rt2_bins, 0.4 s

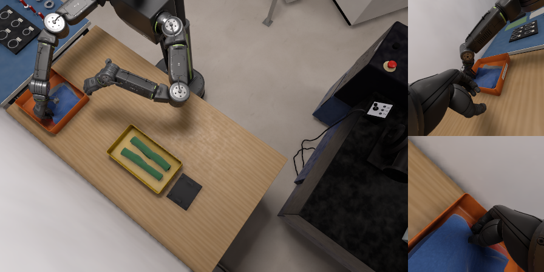R 730 -120 859, -5 0 -100, 100 0 -5, 1, tips 10 29 106, 18 42 105, 3 42 106, -11 40 103, -23 40 92. L 487 44 1001, 2 -24 -97, -74 65 -18, 25, tips 13 -21 104, 17 -58 105, 3 -58 105, -10 -58 102, -23 -60 91. Base. Camera 623 803 2095, -22 -17 -96, -60 80 0

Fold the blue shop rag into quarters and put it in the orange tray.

0 129 128 137 128 128 128 255 128 128 128 128 128 128 128 128 128 128 128 128 128 128 128 128 128 128 128 128 128 177 128 128 128 128 128 128 128 128 128 128 128 128 128 128 128 128 128 128
